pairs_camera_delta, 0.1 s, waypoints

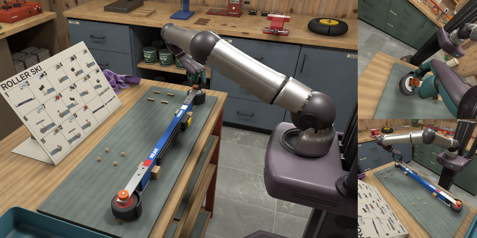R 70 -142 1275, 1 82 57, 83 31 -47, 19, tips 14 29 124, 24 63 125, 6 64 126, -10 43 56, -22 42 51. Base. Camera 676, 1 -83 -55

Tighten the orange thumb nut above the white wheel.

position x=+0 y=+1 z=+0 rotation rx=-1.2 ry=+15.8 rz=+11.3 grip=-14 thumb thumb_x=+1 thumb_y=+13 thumb_z=-4 index index_x=-1 index_y=-6 index_z=-2 middle middle_x=+0 middle_y=-7 middle_z=-2 ring ring_x=+0 ring_y=-1 ring_z=+0 little little_x=+1 little_y=-2 little_z=+1 | base forward=+0 left=+0 turn_left=+0.0
